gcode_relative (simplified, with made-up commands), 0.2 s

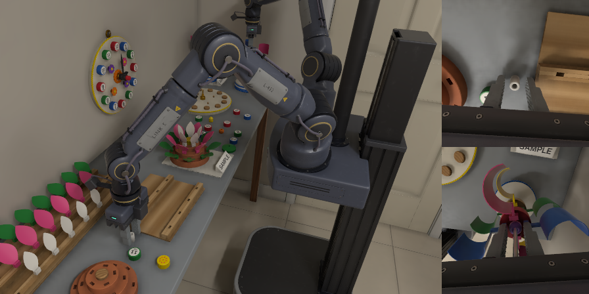R 407 -576 200, 0 -1 -100, 23 -97 0, 24. L 431 521 20, 0 0 -100, -4 -100 0, 32. Base. Camera 52 1056 680, 24 -81 -53, -95 -31 4

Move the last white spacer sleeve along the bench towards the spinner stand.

T2 G91 G1 X-0.1 Y0.4 Z0.1 A0.0 B0.0 C0.0 S0.0
